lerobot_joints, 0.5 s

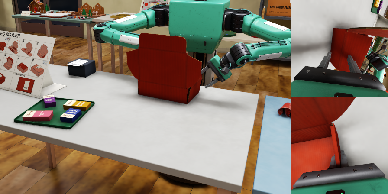R joints 78 37 -90 115 51 -84 84, 584 -117 22, 45 -2 -89, -6 -100 -1, 9. L joints 76 55 -80 99 120 -62 30, 587 177 99, -4 -72 -70, -4 -69 72, 55. Torso joints 543. Base. Camera 1884 459 567, -84 -37 -39, -41 91 0
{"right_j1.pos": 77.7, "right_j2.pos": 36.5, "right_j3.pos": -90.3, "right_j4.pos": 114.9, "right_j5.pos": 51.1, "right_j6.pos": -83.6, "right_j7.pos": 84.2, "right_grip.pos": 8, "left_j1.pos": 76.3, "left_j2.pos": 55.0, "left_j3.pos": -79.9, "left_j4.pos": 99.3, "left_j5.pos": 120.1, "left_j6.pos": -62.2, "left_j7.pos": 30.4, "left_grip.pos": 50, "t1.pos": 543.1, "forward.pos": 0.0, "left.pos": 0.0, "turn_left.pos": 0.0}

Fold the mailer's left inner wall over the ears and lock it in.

{"right_j1.pos": 77.7, "right_j2.pos": 36.5, "right_j3.pos": -90.5, "right_j4.pos": 115.0, "right_j5.pos": 50.4, "right_j6.pos": -83.8, "right_j7.pos": 84.6, "right_grip.pos": 0, "left_j1.pos": 83.0, "left_j2.pos": 49.8, "left_j3.pos": -86.6, "left_j4.pos": 104.9, "left_j5.pos": 103.6, "left_j6.pos": -60.2, "left_j7.pos": 44.8, "left_grip.pos": 60, "t1.pos": 543.1, "forward.pos": 0.0, "left.pos": 0.1, "turn_left.pos": 0.0}
